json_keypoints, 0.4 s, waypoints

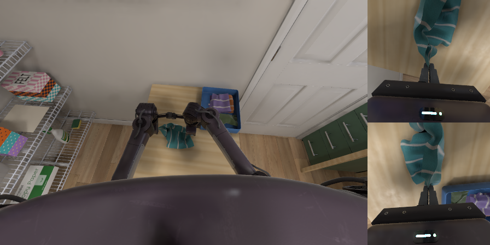R 467 -56 877, 9 -2 -100, 99 -13 10, 2. L 479 131 879, 9 -2 -100, -100 -2 -9, 2. Base. Camera 121 -3 1589, 49 -2 -87, -4 -100 0
{"right": {"points": [455.9, -53.9, 996.9, 456.1, -54.5, 876.4, 478.1, -57.5, 878.5]}, "left": {"points": [468.4, 133.0, 998.6, 468.1, 130.7, 878.1, 490.4, 131.0, 880.1]}, "base": [0.0, 0.0, 0.000]}

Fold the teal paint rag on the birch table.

{"right": {"points": [472.7, -51.4, 1054.9, 483.0, -53.2, 935.0, 502.5, -55.9, 938.4]}, "left": {"points": [496.9, 151.5, 1055.1, 506.6, 149.5, 935.1, 526.2, 147.3, 938.4]}, "base": [-0.1, 0.1, 0.000]}
